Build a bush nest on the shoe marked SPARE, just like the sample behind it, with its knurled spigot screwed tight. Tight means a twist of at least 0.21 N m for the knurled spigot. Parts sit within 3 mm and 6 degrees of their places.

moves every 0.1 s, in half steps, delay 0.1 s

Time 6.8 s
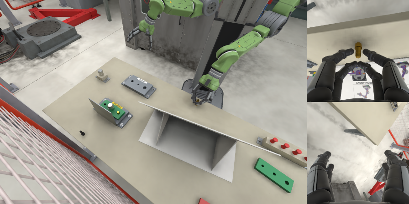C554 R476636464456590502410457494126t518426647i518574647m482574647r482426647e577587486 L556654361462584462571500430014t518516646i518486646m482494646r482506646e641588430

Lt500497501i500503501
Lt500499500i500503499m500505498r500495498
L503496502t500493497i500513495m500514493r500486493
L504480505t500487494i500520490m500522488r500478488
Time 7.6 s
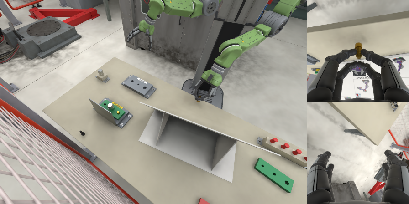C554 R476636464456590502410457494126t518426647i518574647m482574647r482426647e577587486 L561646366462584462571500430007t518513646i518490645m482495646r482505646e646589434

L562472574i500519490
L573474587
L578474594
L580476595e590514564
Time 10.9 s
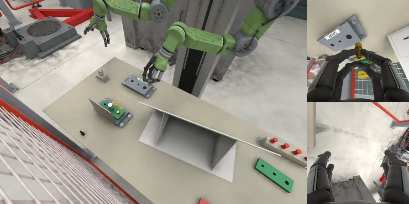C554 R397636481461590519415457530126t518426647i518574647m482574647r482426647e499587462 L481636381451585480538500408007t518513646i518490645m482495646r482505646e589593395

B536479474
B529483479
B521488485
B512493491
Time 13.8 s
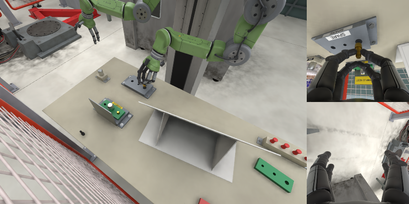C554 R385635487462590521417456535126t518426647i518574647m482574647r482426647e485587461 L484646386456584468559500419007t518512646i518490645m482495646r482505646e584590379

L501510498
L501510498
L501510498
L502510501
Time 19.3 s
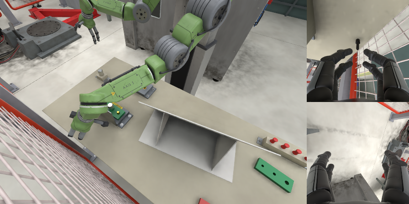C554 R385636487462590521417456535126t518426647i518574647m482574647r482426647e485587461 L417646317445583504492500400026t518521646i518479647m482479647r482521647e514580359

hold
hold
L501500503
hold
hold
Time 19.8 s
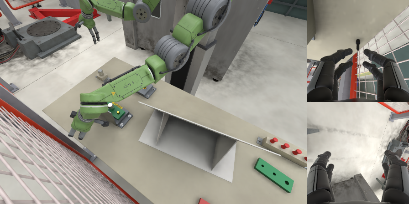C554 R385636487462590521417457535126t518426647i518574647m482574647r482426647e485587461 L417646318445583504492500400026t518521646i518479647m482479647r482521647e514580359

hold
L497508501t500496500i500504500m500504500r500496500
L490518501500502500500t500496499i500507498m500507498r500493498
L486526501t500499500i500502500m500502500r500498500
L484528500t500498500i500504499m500504499r500496499
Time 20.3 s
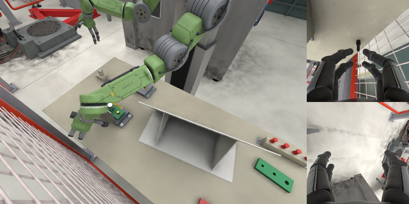C554 R385635487462590521417456535126t518426647i518574647m482574647r482426647e485587461 L415649318445583505492500400019t518518646i518483646m482483646r482517646e511578357

L486526501t500493498i500510497m500510497r500490497
L490518501t500496500i500503500m500503500r500497500
L497508501t500497501i500502501m500502501r500498501
Lt500498502i500501502m500500502r500500502
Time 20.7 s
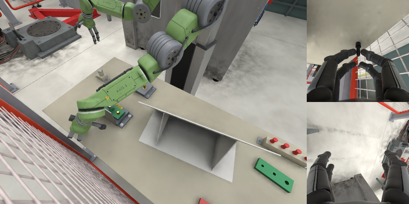C554 R385636487462590521417457535126t518426647i518574647m482574647r482426647e485587461 L412654318445583505491500400010t518513646i518488646m482488646r482512646e507574355

Lt500496501i500503501m500503501r500497501
Lt500495500i500505500m500504500r500496500
Lt500499499i500500499m500505500r500495500
L503498502500498500500t500500499i500500499m500505500r500495500
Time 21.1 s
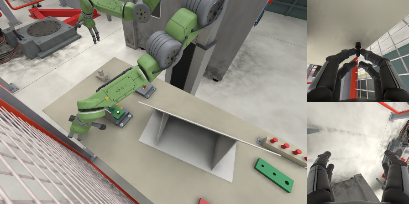C554 R385636487462590521417456536126t518426647i518574647m482574647r482426647e485587461 L412654318445583505491500400007t518511647i518489647m482492646r482508646e507575355

Lt500498499i500503499m500503500r500498500
L502498501t500491497i500512496m500508496r500492496
Lt500485494i500520491m500516491r500484491
Lt500482492i500524488m500521488r500479488
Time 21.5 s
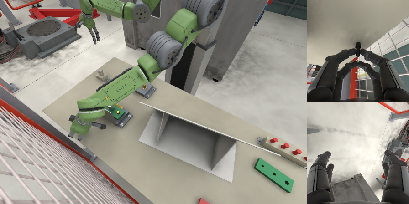C554 R385636487462590521417457535126t518426647i518574647m482574647r482426647e485587461 L412654318445583504492500400005t518510647i518490647m482494646r482506646e507575356

hold
Lt500484492i500525487
L504496500
hold
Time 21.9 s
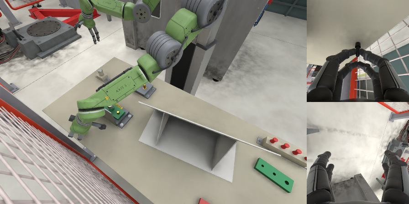C554 R385636487462590521417457535126t518426647i518574647m482574647r482426647e485587461 L412654318445583504492500400003t518509646i518490647m482495645r482505645e507575356

hold
hold
L502478501
L502458505
L499440522
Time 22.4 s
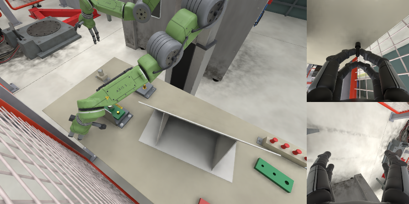C554 R385636487462590521417457535126t518426647i518574647m482574647r482426647e485587461 L412651318445583504492500400003t518509646i518490647m482495645r482505645e509576357

L495432541
L488422558500498500500
L484420569500496500500
L487428577500496500500
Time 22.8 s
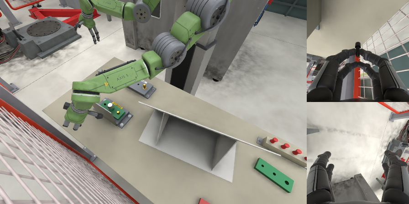C554 R385635487462590521417456536126t518426647i518574647m482574647r482426647e485587461 L411637327445583503494499400003t518509646i518490647m482495645r482505645e512580365

L495438579e513514539
L504452583502496501500e519518540
L515462584e525520541
L528476589503496499500e534522542
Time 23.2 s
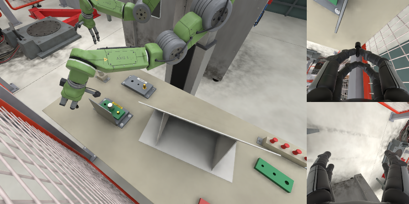C554 R385636488462590521417457536126t518426647i518574647m482574647r482426647e485587461 L410625343444583501497499400003t518509646i518490647m482495645r482505645e517583373

L538490592501496498500
L548502598500496500500
L555508602500496500500
L565514601502494501500
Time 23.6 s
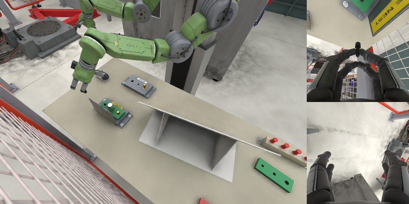C554 R385636488462590521417457536126t518426647i518574647m482574647r482426647e485587461 L420624365444583499501499400003t518509646i518490647m482495645r482505645e528589383

L573520596502494501500
L581526589503496499500
L587530578501496498500
L593534568500496500500
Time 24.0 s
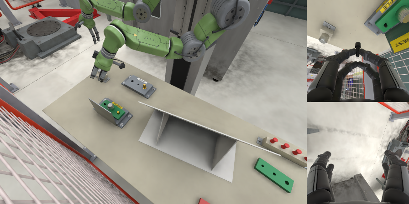C554 R385636488462590521417457536126t518426647i518574647m482574647r482426647e485587461 L433628382444583497504500400003t518509646i518490647m482495645r482505645e546593389

L598540562500496500500
L597540556502496501500
L591538551502496501500
L577538543
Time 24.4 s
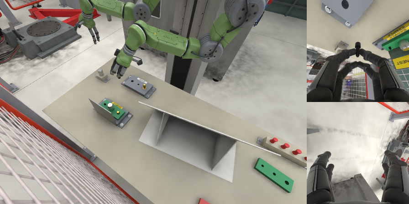C554 R385636488462590521417457536126t518426647i518574647m482574647r482426647e485587461 L453636394444583495508500400003t518509646i518490647m482495645r482505645e566594388

L562538532501498498500
L537538520
L517536510
L505522503
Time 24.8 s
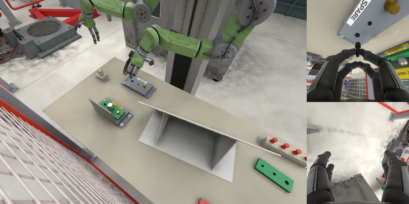C554 R385635487462590521417456535126t518426647i518574647m482574647r482426647e485587461 L464644400445583495510500400003t518509646i518490647m482495645r482505645e573593385

hold
hold
hold
hold
hold
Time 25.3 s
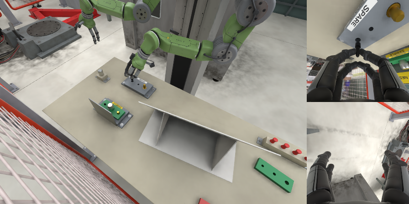C554 R385635487462590521417456535126t518426647i518574647m482574647r482426647e485587461 L464645400445583495509500400003t518509646i518490647m482495645r482505645e573593385

L500500500
hold
hold
L503500499
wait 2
L502504501
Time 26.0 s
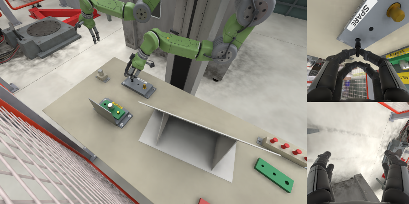C554 R385636488462590521417456535126t518426647i518574647m482574647r482426647e485587461 L464646400445583495509500400003t518509646i518490647m482495645r482505645e573593385

L502508501
L503510499
L503510499
L502510501
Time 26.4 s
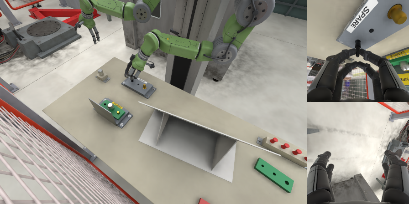C554 R385636488462590521417456535126t518426647i518574647m482574647r482426647e485587461 L464648400445583495509500400003t518509646i518490647m482495645r482505645e573594385

L502510501
L503510499
L503510499
L502510501
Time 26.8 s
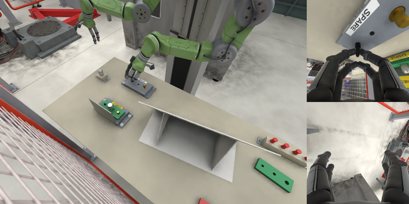C554 R385636488462590521417456535126t518426647i518574647m482574647r482426647e485587461 L464650400445583495509500400003t518509646i518490647m482495645r482505645e573594385

L502512501
L503512499
L503510499
hold
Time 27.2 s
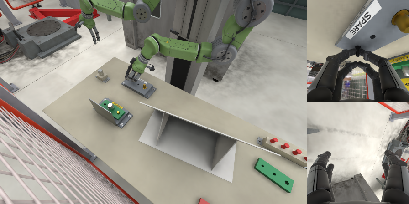C554 R385636488462590521417456535126t518426647i518574647m482574647r482426647e485587461 L464652400445583495509500400003t518509646i518490646m482495645r482505645e573594385

hold
L503502499t500488494i500519491m500515492r500485492
Lt500496499i500507498m500505498r500495498
Lt500501500i500499500m500499500r500501500
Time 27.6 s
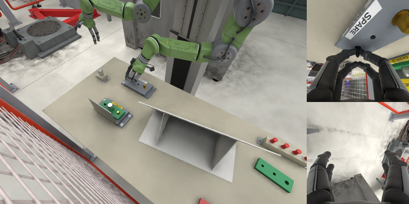C554 R385636488462590521417456536126t518426647i518574647m482574647r482426647e485587461 L464652400445583495509500400004t518509647i518489647m482494646r482506646e573594385

Lt500501500i500499500m500499500r500501500
Lt500502500i500498500m500498500r500502500
L500500500t500502500i500498500m500498500r500502500
Lt500506500i500495500m500493500r500506500
Lt500511499i500489499m500489500r500511500
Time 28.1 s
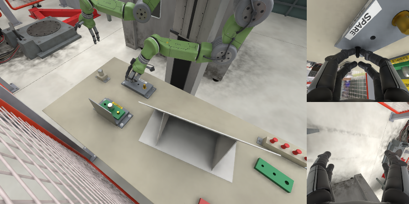C554 R385635487462590521417456535126t518426647i518574647m482574647r482426647e485587461 L464653400445583495509500400013t518514647i518486646m482489646r482511646e573594385

Lt500511500i500488500
Lt500505500i500490500m500493501r500507501
Lt500499500i500498500
L507484499
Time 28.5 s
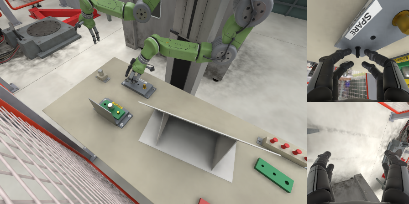C554 R385636487462590521417456535126t518426647i518574647m482574647r482426647e485587461 L464653400445583495509500400030t518522647i518476646m482481647r482519647e573594385

L514464496i500502500
L512450479502498501500i500503500
L507448456503494499500
L497446427505490498500
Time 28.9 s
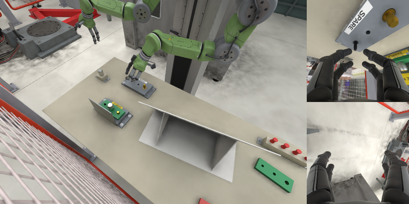C554 R385635488462590521417456536126t518426647i518574647m482574647r482426647e485587461 L466644396445583495511501401026t518520646i518479646m482480647r482519647e576592386

L490444407508488498500
L485446395509484496500
L481446391509482496500t500502500i500499500m500498500r500503500
L482446389510480494500t500508500i500493500m500492500r500508500e433504509
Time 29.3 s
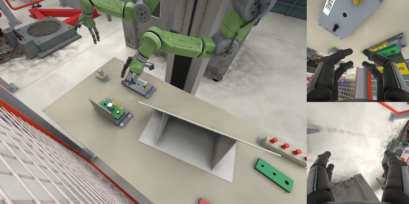C554 R385635488462590521417456536126t518426647i518574647m482574647r482426647e485587461 L462631372448585495523509403027t518521646i518479646m482479647r482521647e570592392

L482446389512480495500t500513501i500488501m500487500r500513500e424502492
L482446389512478495500t500516500i500484500m500483500r500517500e419498477
L483446387511478492500t500517500i500482500m500482500r500518500
L483446387511476492500t500513500i500485500m500485500r500515500
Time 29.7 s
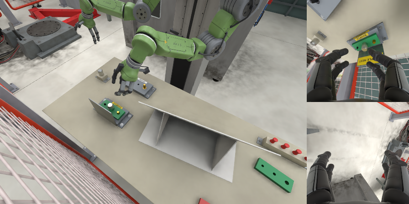C554 R385636487462590521417456535126t518426647i518574647m482574647r482426647e485587461 L458620349452588496537516409064t518541647i518461647m482460647r482540647e554591388

L482446389513474493500
L485446391513474493500
L493448390513474493500
L508454395512472495500
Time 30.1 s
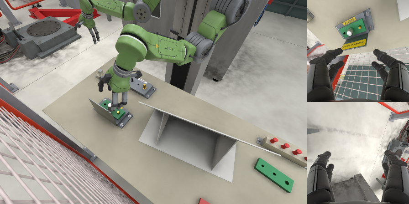C554 R385636487462590521417457535126t518426647i518574647m482574647r482426647e485587461 L455611329456590497552522418075t518545647i518454647m482454647r482546647e539585375

L530464402510472494500
L559478414511472492500
L586490424511472492500
L601500435511470492500
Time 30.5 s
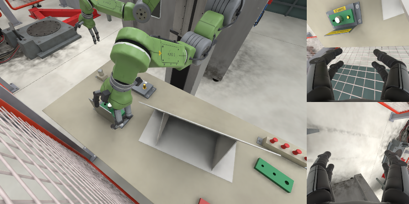C554 R385636487462590521417457535126t518426647i518574647m482574647r482426647e485587461 L466606310461592496568526432076t518545647i518454647m482454647r482546647e537580366

L606506442513470493500
L608508446511470492500
L608508446511468492500
L608508446512468491500e525494480
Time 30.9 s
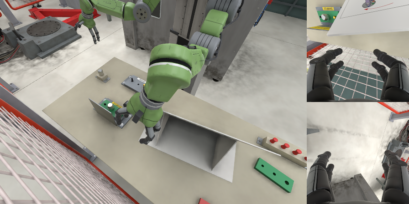C554 R385635487462590521417456535126t518426647i518574647m482574647r482426647e485587461 L488608298466594496583528451076t518545647i518454647m482454647r482546647e543578363

L608508446512468491500e522494473
L608508446510468490500
L607508443509466491500
L608508446509466491500
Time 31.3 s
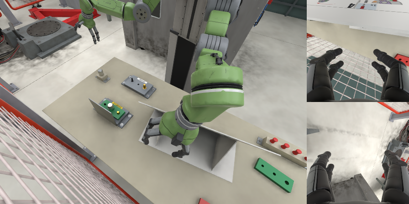C554 R385635487462590521417456535126t518426647i518574647m482574647r482426647e485587461 L510610286472596498593526474076t518545647i518454647m482454647r482546647e548576357

L608506446508468491500
L608508446508468491500
L608508446508468491500
L607508448506468490500
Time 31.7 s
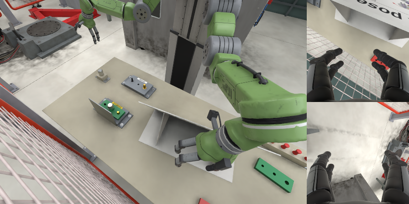C554 R385635487462590521417456535126t518426647i518574647m482574647r482426647e485587461 L533612274478598498598522498076t518545647i518454647m482454647r482546647e553572349

L606506445505468491500
L608508446505468491500
Re500498500 L608506446505468491500e535486446
L608508446503468490500
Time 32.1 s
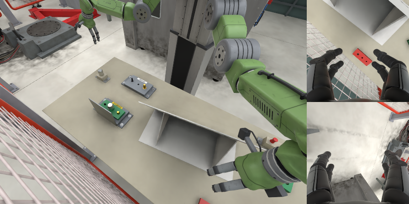C554 R385635487462590521417456535126t518426647i518574647m482574647r482426647e485587461 L555614263484599499596516522076t518545647i518454647m482454647r482546647e560568338

L606506445503470490500
L608506446503472490500
L609508449500472491500
L607516461500472491500
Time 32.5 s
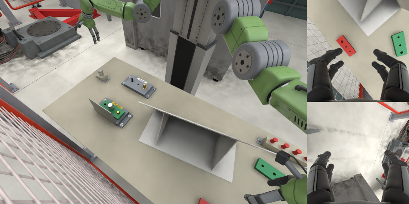C554 R385635487462590521417456535126t518426647i518574647m482574647r482426647e485587461 L581616250490599500589509544076t518545647i518454647m482454647r482546647e570561326

L606524479500474491500
L598536509498476492500
L590546536498478492500
L581556559499478493500
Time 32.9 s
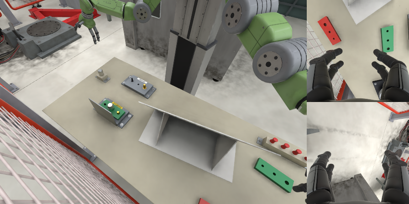C554 R386635487462590521417456535126t518426647i518574647m482574647r482426647e485587461 L601625253494600500581504559076t518545647i518454647m482454647r482546647e578560325

L574560573499478493500
L568566579499480493500
L564566579499482493500
L558562569501484494500
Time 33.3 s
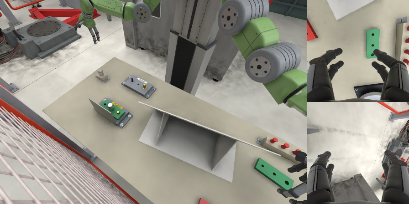C554 R385635487462590521417456535126t518426647i518574647m482574647r482426647e485587461 L616639268499600499571501570076t518545647i518454647m482454647r482546647e582571336

L547558556500486496500
L531550535
L514546519501496498500
L505528507
